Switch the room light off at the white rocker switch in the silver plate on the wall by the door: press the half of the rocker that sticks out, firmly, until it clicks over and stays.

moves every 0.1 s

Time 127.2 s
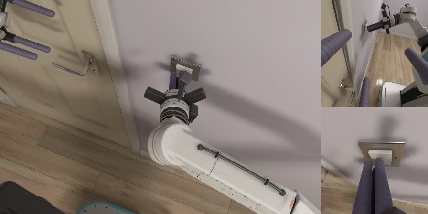C567 R510702362509544589584448517008e584684249 L428677371594525476487463408116e308702320

R504499508
R503500506
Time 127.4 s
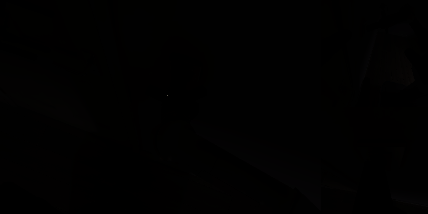C567 R510702363509544589583448517008e584684250 L428677370594525476486463408116e308702320

hold
hold
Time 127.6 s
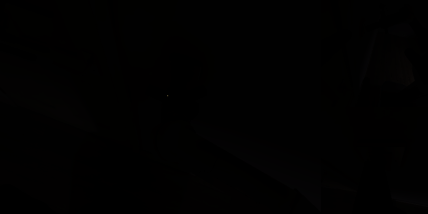C567 R510702363509544589583448517008e584684250 L428677370594525476486463408116e308702320

R503500505
hold
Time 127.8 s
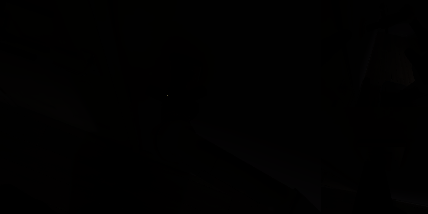C567 R510702363509544589583448517008e584684250 L428677370594525476487463408116e308702321

R502499503
R499497493
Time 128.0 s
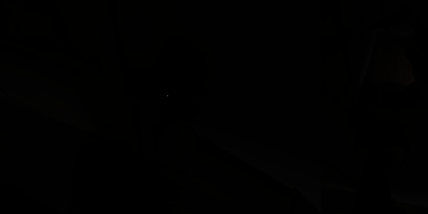C567 R510702363509544589583448517008e584684250 L428677371594525476487463408116e308702321

R496493481501500500540
R494484468500500500540
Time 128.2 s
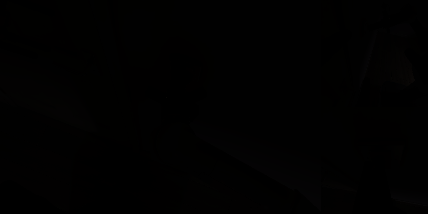C567 R509701360509543590584448517008e584684248 L429678372594525476487463408116e308702321

R494473460500500500540
R496468459500500500540e501495479 L500498496
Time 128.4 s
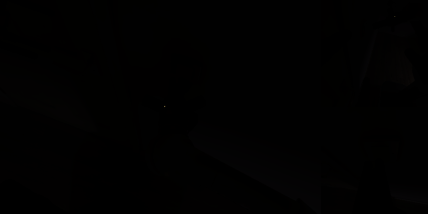C567 R508696352509543590584448517008e585682243 L429677371594525476486463408116e308702320

R499467463500500500540
R500473472499500500540
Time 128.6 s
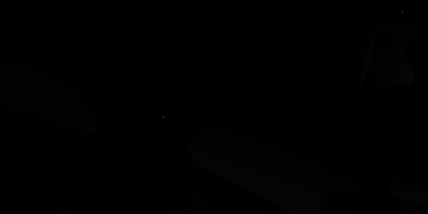C567 R507688343509543590583447517014e585681238 L428677370594525476486463408116e308702320

R500481480499500500540
R500490489500500500540
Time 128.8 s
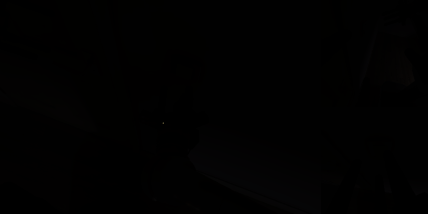C567 R507684339509544590583448517054e584680235 L429677371594525476486463408116e308702321

R500496496500500501540 L500499498
R500499499500500500540
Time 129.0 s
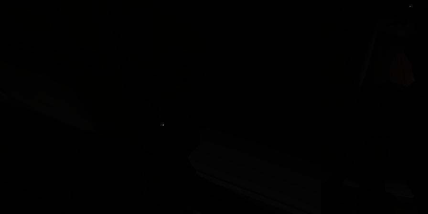C567 R507683338509544590584448517093e584680235 L429677371594525476486463408116e308702321

R501499499500500500523
hold
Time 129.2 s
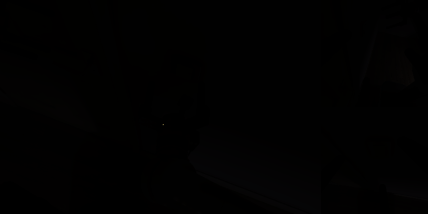C567 R507683338509544589584448517116e584680235 L429677371594525476487463408116e308702320

hold
R500500498
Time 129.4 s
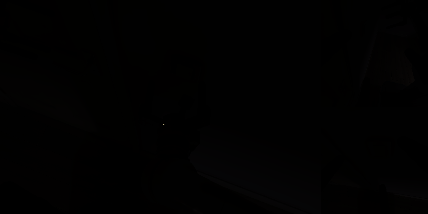C567 R507683338509544589584448517116e584680235 L429677371594525476487463408116e308702320

hold
hold
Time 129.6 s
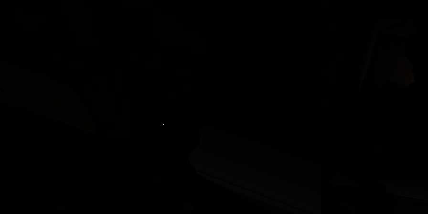C567 R507683338509544589584448517116e584680235 L429677371594525476487463408116e308702320

hold
hold
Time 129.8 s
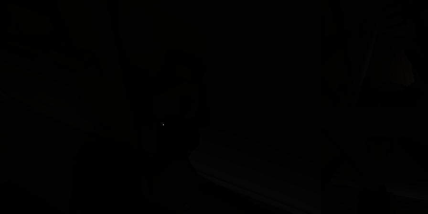C567 R507683338509544589584448517116e584680235 L429677371594525476487463408116e308702320

hold
hold
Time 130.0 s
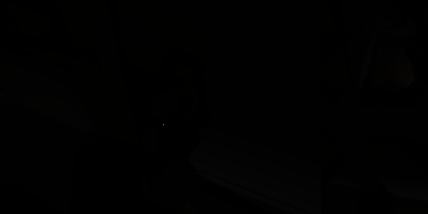C567 R507683338509544589584448517116e584680235 L429677371594525476487463408116e308702320

done
